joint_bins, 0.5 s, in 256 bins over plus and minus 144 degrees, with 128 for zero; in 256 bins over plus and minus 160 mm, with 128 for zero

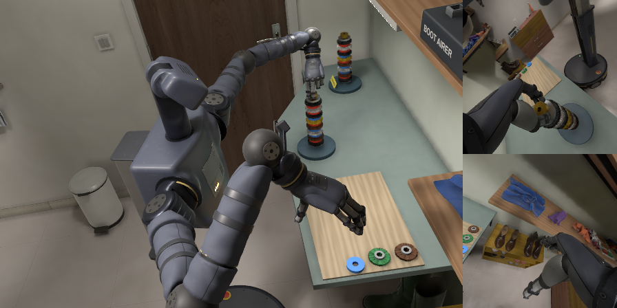R joints 113 60 -63 109 -92 106 -132, 458 -280 581, 0 0 -100, 100 0 0, 96, tips 15 -12 123, 21 106 124, 4 106 125, -13 107 122, -28 104 102. L joints 76 87 -77 51 123 -107 -116, 336 645 294, -1 -1 -100, -10 100 -1, 26, tips 21 -26 124, 24 -65 125, 6 -69 125, -10 -43 56, -22 -41 51. Torso joints 799. Camera 510 -873 1256, -28 73 -62, 96 21 -18

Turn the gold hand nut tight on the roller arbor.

128 128 128 128 128 128 128 255 128 128 128 128 128 128 128 128 128 128 128 128 128 128 128 128 128 128 128 128 128 128 78 140 150 135 129 118 130 128 116 132 128 128 128 128 128 128 128
